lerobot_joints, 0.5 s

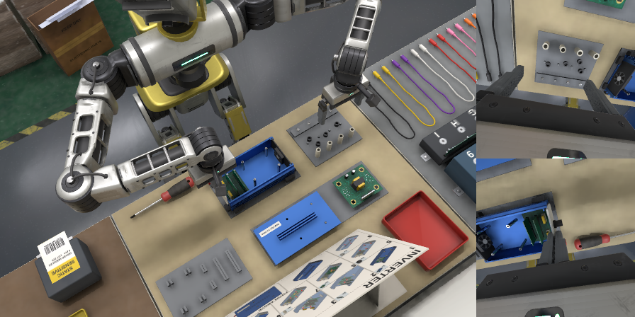R joints 90 34 -86 118 -89 94 -99, 359 -91 109, 0 0 -100, 5 -100 0, 2. L joints 99 76 -94 124 -85 93 -132, 345 305 121, 0 0 -100, 0 -100 0, 110. Torso joints 345. Base. Camera 835 -209 1155, -43 17 -89, 48 87 -7
{"right_j1.pos": 89.5, "right_j2.pos": 34.5, "right_j3.pos": -85.8, "right_j4.pos": 118.0, "right_j5.pos": -88.6, "right_j6.pos": 93.8, "right_j7.pos": -99.2, "right_grip.pos": 2, "left_j1.pos": 99.4, "left_j2.pos": 76.3, "left_j3.pos": -93.9, "left_j4.pos": 124.5, "left_j5.pos": -85.2, "left_j6.pos": 93.0, "left_j7.pos": -131.7, "left_grip.pos": 100, "t1.pos": 345.4, "forward.pos": 0.0, "left.pos": 0.0, "turn_left.pos": 0.0}

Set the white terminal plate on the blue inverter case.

{"right_j1.pos": 88.9, "right_j2.pos": 32.6, "right_j3.pos": -86.3, "right_j4.pos": 118.9, "right_j5.pos": -89.5, "right_j6.pos": 93.3, "right_j7.pos": -96.3, "right_grip.pos": 0, "left_j1.pos": 99.4, "left_j2.pos": 76.3, "left_j3.pos": -93.9, "left_j4.pos": 124.5, "left_j5.pos": -85.2, "left_j6.pos": 93.1, "left_j7.pos": -131.7, "left_grip.pos": 100, "t1.pos": 345.4, "forward.pos": 0.0, "left.pos": 0.0, "turn_left.pos": 0.0}
